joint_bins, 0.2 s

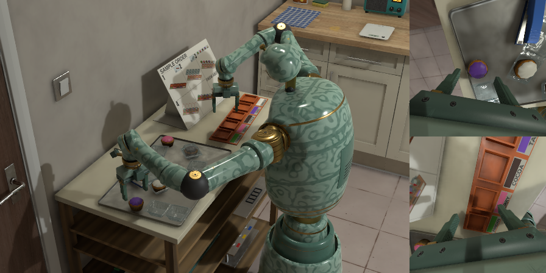R joints 140 42 -129 115 134 -81 142, 466 -210 95, 0 0 -100, -86 -52 0, 88. L joints 91 70 -71 91 128 -121 38, 508 457 78, 1 -1 -100, -39 -92 0, 76. Torso joints 236. Base. Camera -431 1733 1275, 39 -76 -53, -89 -45 -1

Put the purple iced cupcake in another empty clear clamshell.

128 128 128 128 128 128 128 203 120 128 129 128 120 138 122 177 128 128 128 128
